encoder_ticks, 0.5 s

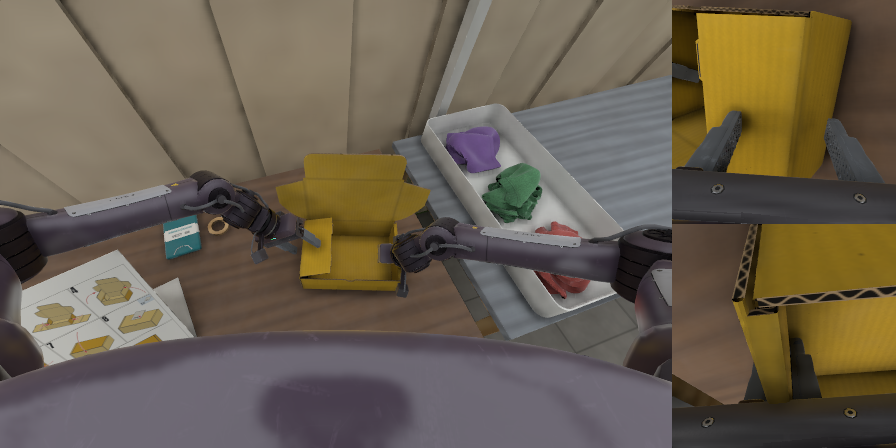R joints 51 45 -98 98 -34 -46 123, 442 -162 803, 39 -1 -92, 2 100 0, 9. L joints 59 47 -92 93 -44 5 127, 434 85 873, -2 -57 -82, 2 82 -57, 70. Torso joints 843. Base. Head 0 60. Camera 117 3 1537, 50 0 -87, 0 -100 0
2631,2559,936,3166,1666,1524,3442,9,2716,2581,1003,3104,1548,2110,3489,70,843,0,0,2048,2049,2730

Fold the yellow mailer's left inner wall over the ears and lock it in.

2623,2552,901,3146,1747,1519,3399,7,2750,2467,960,3073,1492,1944,3571,70,841,0,0,2048,2049,2730
